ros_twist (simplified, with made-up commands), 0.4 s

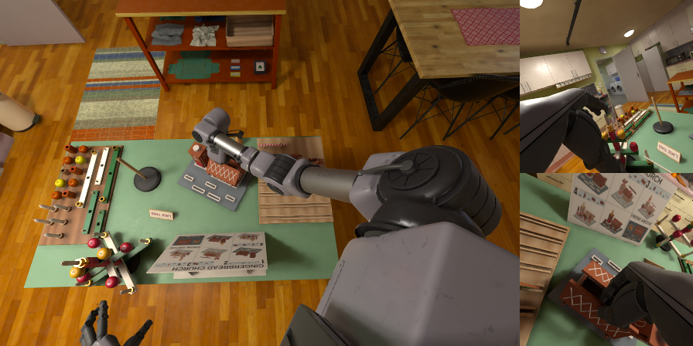R 517 -322 160, 4 -39 -92, -13 91 -39, 1, tips 15 38 124, 21 55 125, 5 54 125, -12 42 57, -28 39 51. L 394 238 394, 50 -28 -82, -87 -9 -49, 96, tips 15 12 123, 26 -105 124, 5 -106 125, -16 -106 122, -40 -102 103. Base. Head -59 69. Camera 189 -48 1001, 19 -31 -93, -85 -52 0

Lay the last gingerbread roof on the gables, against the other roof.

right_twist: {linear: {x: 0.000, y: 0.000, z: -0.011}, angular: {x: 0.00, y: 0.00, z: 0.00}}
right_gripper: {position: 0.000}
right_thumb: {thumb_x: 0.000, thumb_y: 0.000, thumb_z: 0.000}
right_index: {index_x: 0.000, index_y: 0.000, index_z: 0.000}
right_middle: {middle_x: 0.000, middle_y: 0.000, middle_z: 0.000}
right_ring: {ring_x: 0.000, ring_y: 0.000, ring_z: 0.000}
right_little: {little_x: 0.000, little_y: 0.000, little_z: 0.000}
left_twist: {linear: {x: 0.000, y: 0.000, z: 0.000}, angular: {x: 0.00, y: 0.00, z: 0.00}}
left_gripper: {position: 0.096}
left_thumb: {thumb_x: 0.000, thumb_y: 0.000, thumb_z: 0.000}
left_index: {index_x: 0.000, index_y: 0.000, index_z: 0.000}
left_middle: {middle_x: 0.000, middle_y: 0.000, middle_z: 0.000}
left_ring: {ring_x: 0.000, ring_y: 0.000, ring_z: 0.000}
left_little: {little_x: 0.000, little_y: 0.000, little_z: 0.000}
cmd_vel: {linear: {x: 0.000, y: 0.000}, angular: {z: 0.000}}
head: {pan: 0.00, tilt: 0.00}
